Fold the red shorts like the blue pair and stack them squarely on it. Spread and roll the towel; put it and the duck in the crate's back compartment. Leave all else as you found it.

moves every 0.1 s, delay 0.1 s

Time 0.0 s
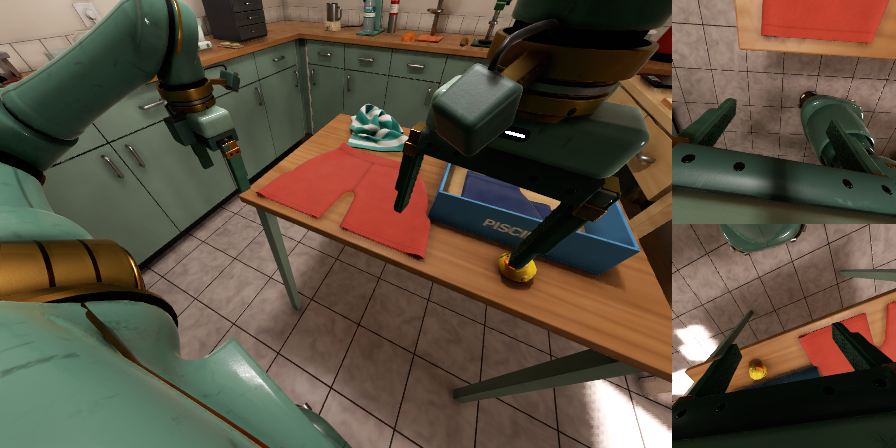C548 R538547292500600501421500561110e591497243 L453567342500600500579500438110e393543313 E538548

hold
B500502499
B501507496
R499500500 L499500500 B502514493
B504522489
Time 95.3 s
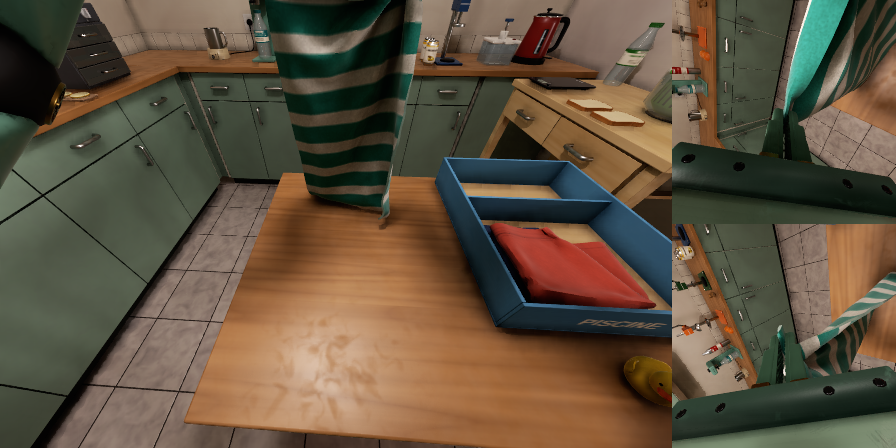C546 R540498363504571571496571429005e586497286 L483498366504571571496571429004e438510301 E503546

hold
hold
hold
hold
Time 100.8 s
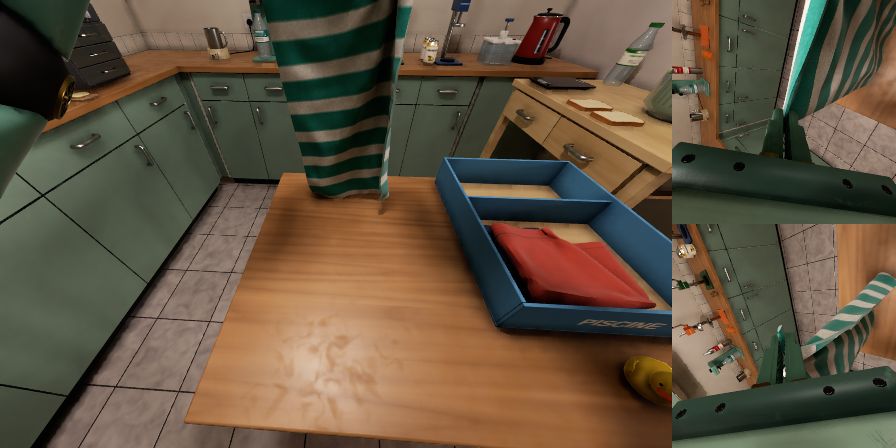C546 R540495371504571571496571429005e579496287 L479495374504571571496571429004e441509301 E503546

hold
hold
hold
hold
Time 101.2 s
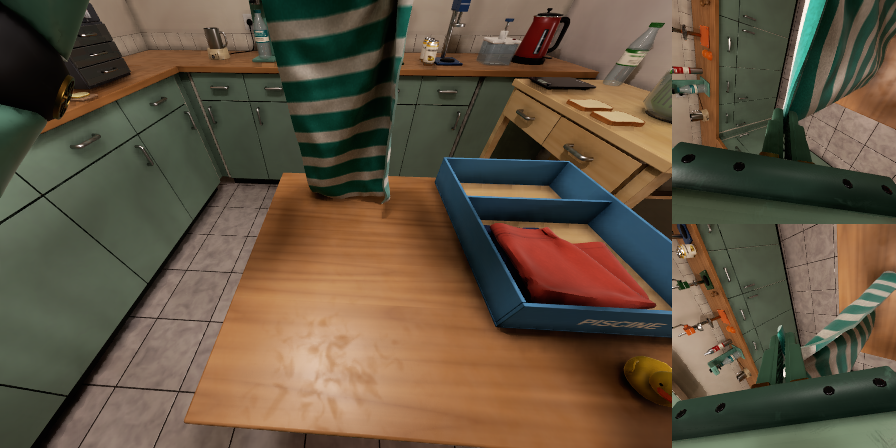C546 R540495371504571571496571429005e579496287 L479495374504571571496571430004e441509301 E503546

hold
hold
hold
hold
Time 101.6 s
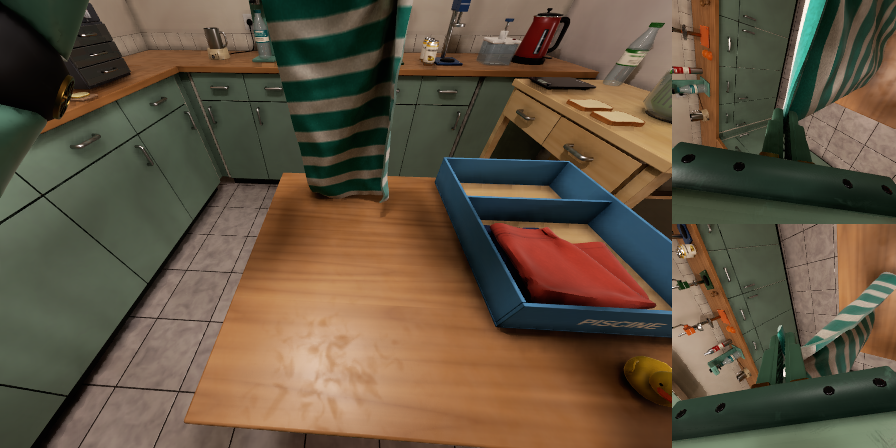C546 R540495371504571571496571429005e579496287 L479495374504571571496571430004e441509301 E503546

hold
hold
hold
hold
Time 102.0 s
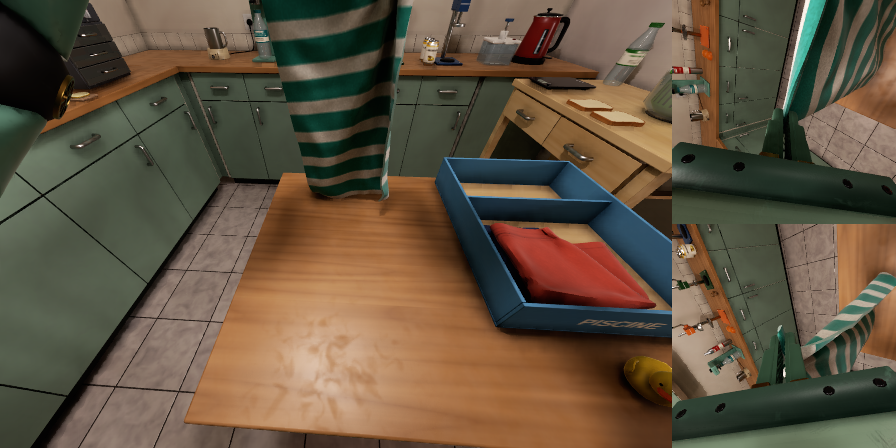C546 R540495371504571571496571429005e579496287 L479495374504571571496571430004e441509301 E503546

hold
hold
hold
hold
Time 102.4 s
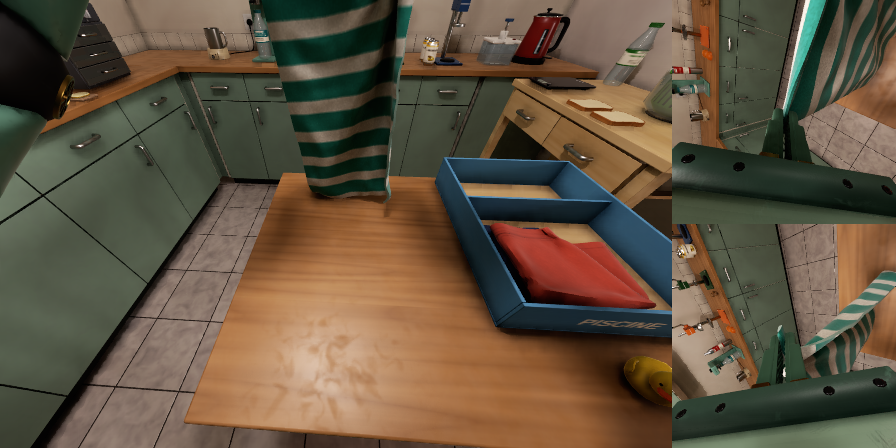C546 R540495371504571571496571429005e579496287 L479495374504571571496571430004e441509301 E503546

hold
hold
hold
hold
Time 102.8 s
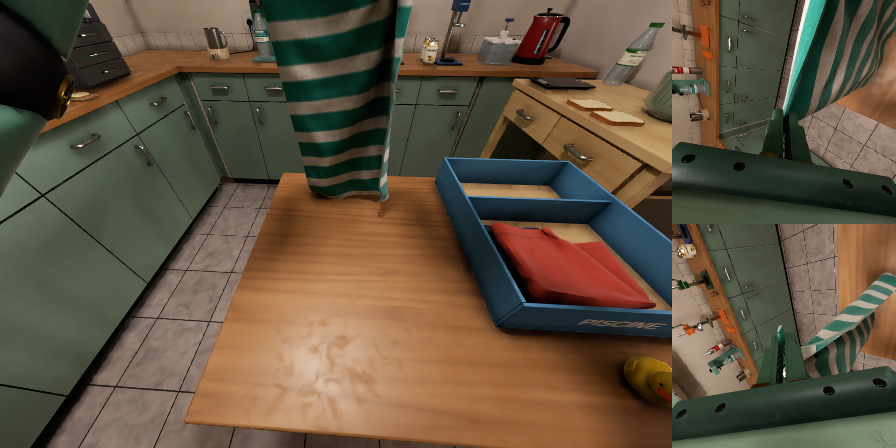C546 R540495371504571571496571429005e579496287 L479495374504571571496571430004e441509301 E503546

hold
hold
hold
hold
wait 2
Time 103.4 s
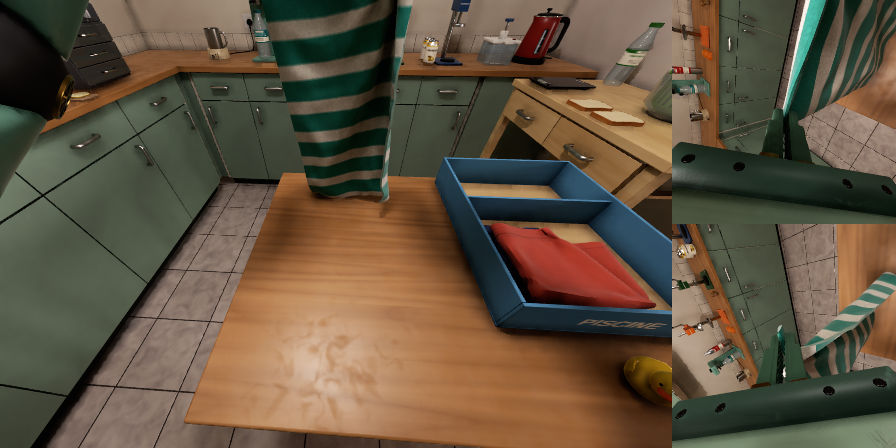C546 R540495371504571571496571429005e579496287 L479495374504571571496571430004e441509301 E503546

hold
hold
hold
hold
hold
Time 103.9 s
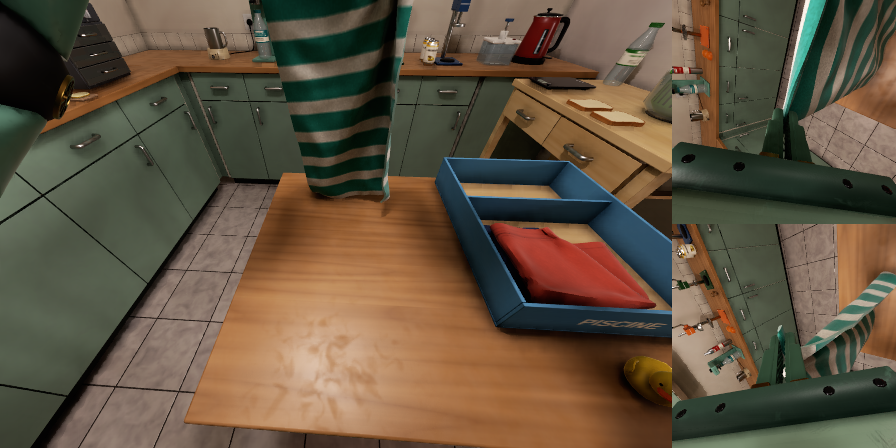C546 R540495371504571571496571429005e579496287 L479495374504571571496571430004e441509301 E503546

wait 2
R504498498501502496500 L502500499500500499500
R507498498501504493500 L505500499500499497500
R509498497501505492500 L506500499500499497500
R509497497501505492500 L506500499500500497500
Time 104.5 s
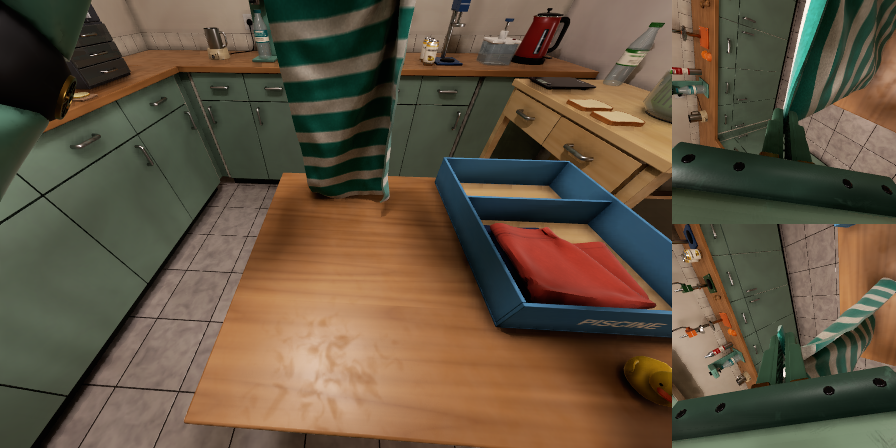C546 R541495370510570571498571430005e578495286 L480495374506571570498571429004e441509301 E503546

R509498497501504491500 L507500499500500497500
R508498498501504491500 L507500498500499497500
R508498498501504491500 L507500498500499497500
R508498498501504491500 L507500498500500497500
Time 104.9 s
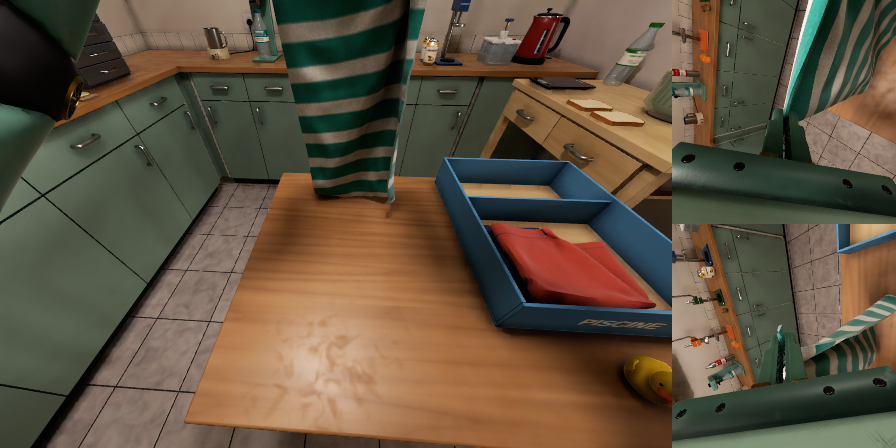C546 R545495370523567571503572431005e576493285 L484496374509571570501570429004e443509301 E503546

R508498497501504491500 L507501499500500497500
R508498497501505491500 L507501499501500496500
R509499498501505491500 L507500498501499496500
R508499498501504492500 L506500498500499497500
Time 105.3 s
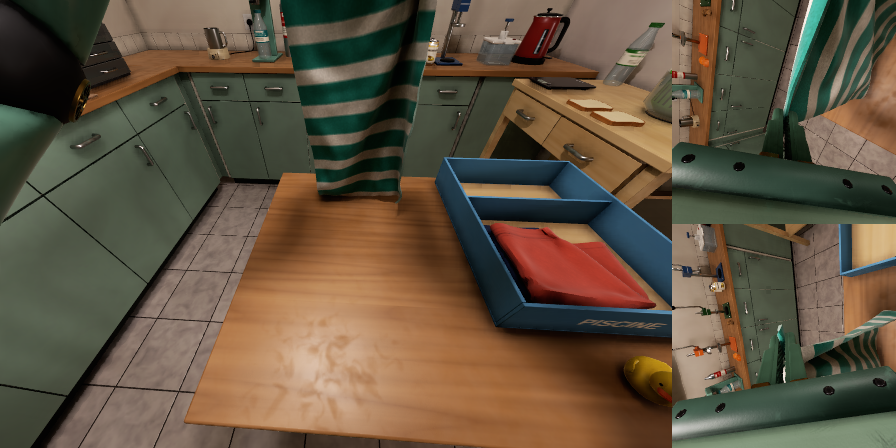C546 R548494369536562569508572431005e574491284 L487496374513570570504571429004e443510302 E503546

R505498498500502495500
R502498498500501498500 L501499499500500499500
R500499499
hold
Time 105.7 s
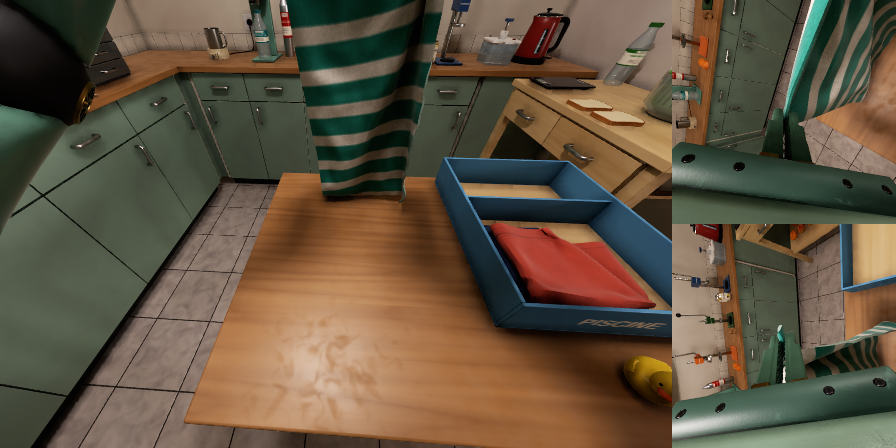C546 R550494369541560569510572431005e573490284 L489496373514570570506570429004e444510302 E503546

L499500500
hold
hold
hold
hold
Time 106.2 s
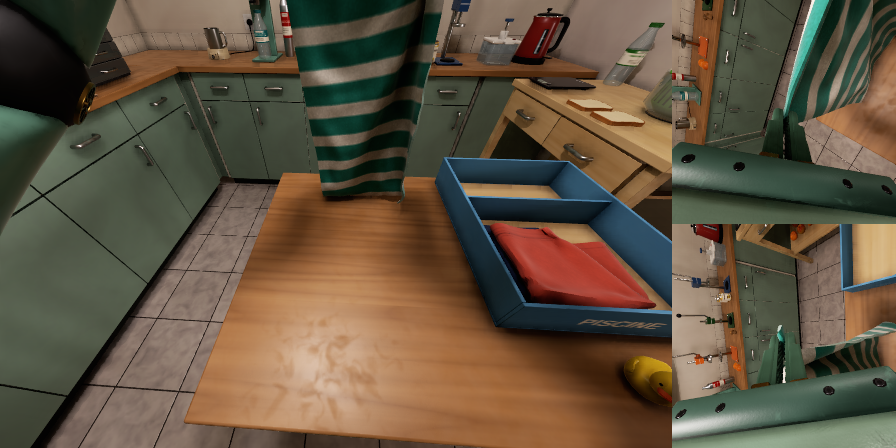C546 R550494369541560569510572431005e573490284 L488496374514570570506570429004e444510302 E503546

hold
hold
hold
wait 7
R506497508502499500500 L505495508503499500500
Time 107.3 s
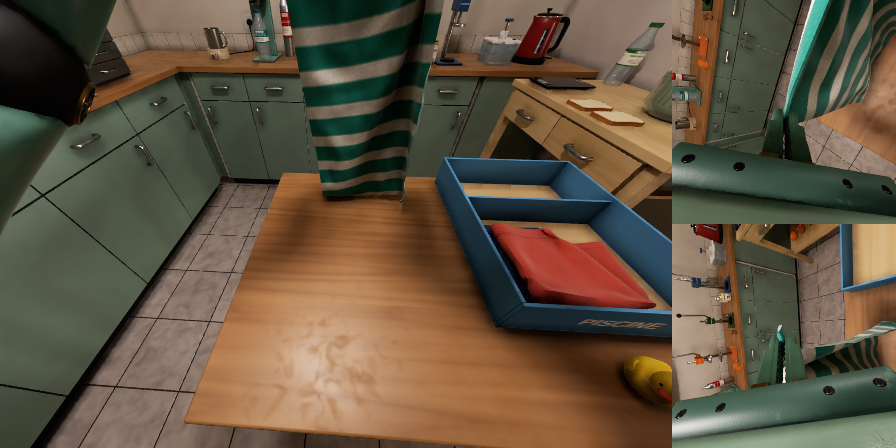C546 R550494369541560569510572431005e573490284 L488496374514570570506570429004e444510302 E503546

R511494517505497500500e504502502 L510492516505499500500
R513494520506497501500e505502502 L513492518506499500500
R510494517506497501500e506502501 L511493516507499500500
R506496513506497501500e508503501 L507494513507499500500
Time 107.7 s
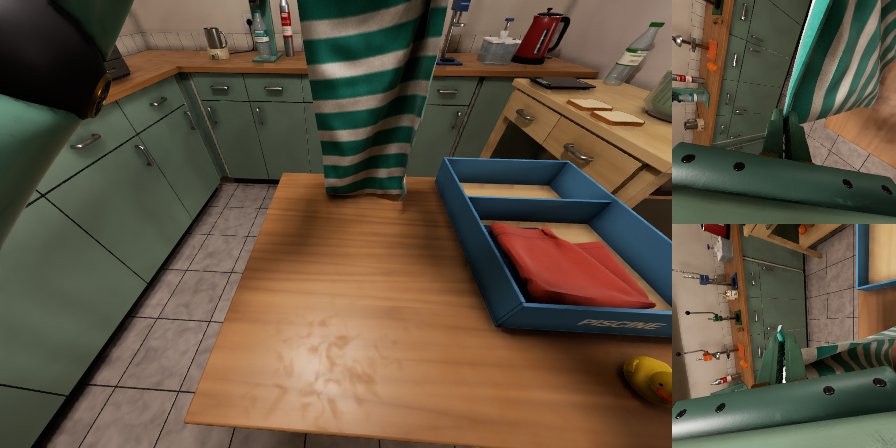C546 R554492376538556574512576436005e574492285 L492494381513565575506575434004e450508301 E503546

R505497510506497501500 L505496510507499500500
R505498508506496501500 L504498507507499500500
R503499504505496500500 L503499504507499499500
R500502500503498500500 L500502500
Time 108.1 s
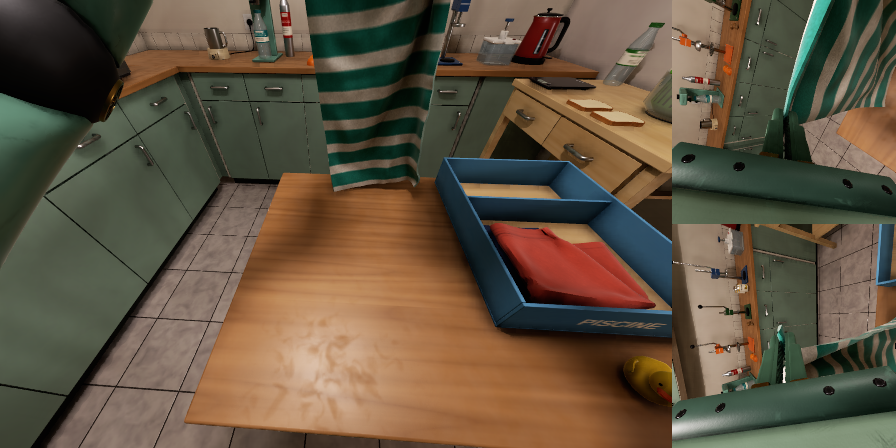C546 R556492380534550580514581443005e579493285 L494493384512558581507581441004e450510302 E503546

R497506497 L496506497500500500500
R495511496499501500500 L494511495
R494515494 L493514494499500500500
R492517492499501500500 L491516493499500500500
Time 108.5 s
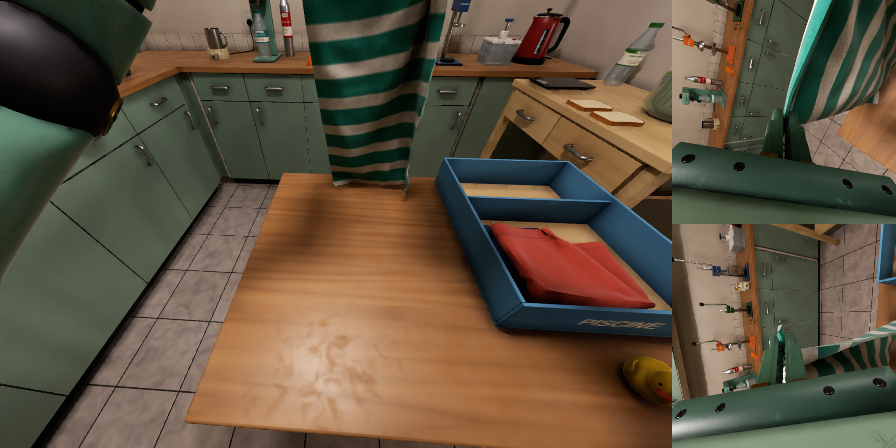C546 R554496379534551579514581443005e581494285 L493498383513558581507580441004e446515303 E503546

R492517491498501500500 L490516491498500500500
R490515490498502501500 L488514490498500500500
R487512489498502502500 L485512489498500501500
R483511487498502503500 L481510488497500501500
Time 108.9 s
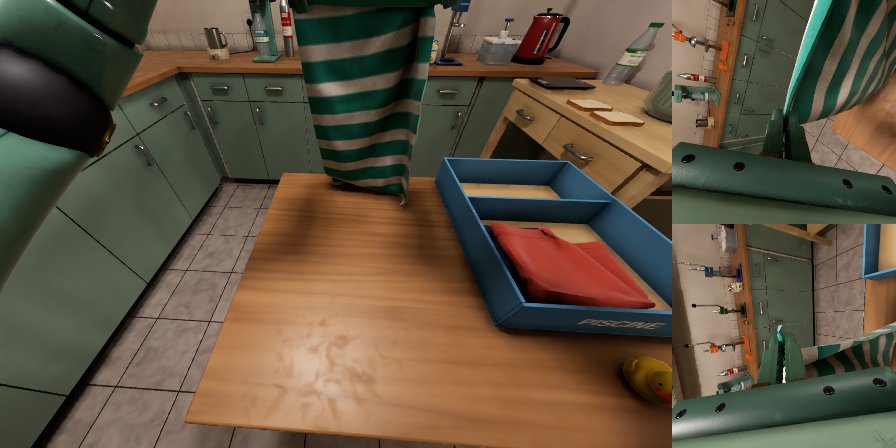C546 R549503375535553577511580441005e582495286 L488504379513560579506579439004e438520305 E503546

R480510485498502503500 L479510486
R478510484499502503500 L477509485498500500500
R478510483499502502500 L476510484497500501500
R479511482498502502500 L477510482497500501500
